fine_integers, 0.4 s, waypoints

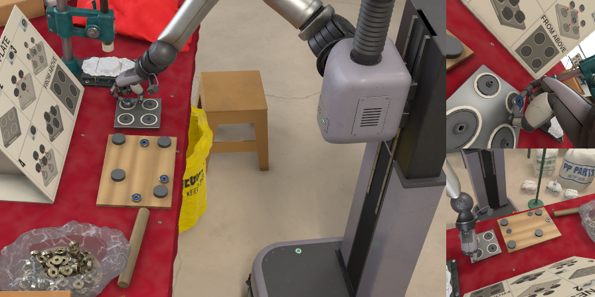R 562 -296 18, -1 -1 -100, 93 -36 -1, 12, tips 15 22 91, 14 56 92, 5 37 52, -9 36 47. Base. Camera 586 1229 1322, -13 -71 -70, -99 14 4
56241,-29589,1756,-25906,-17758,165,1180,1466,2231,9053,1440,5598,9176,520,3744,5241,-868,3575,4679,0,0,0

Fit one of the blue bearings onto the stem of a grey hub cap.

56254,-29603,1753,-25906,-17755,162,1911,1417,1774,9051,1349,6065,9172,520,3594,5741,-868,3475,5079,1,-4,0
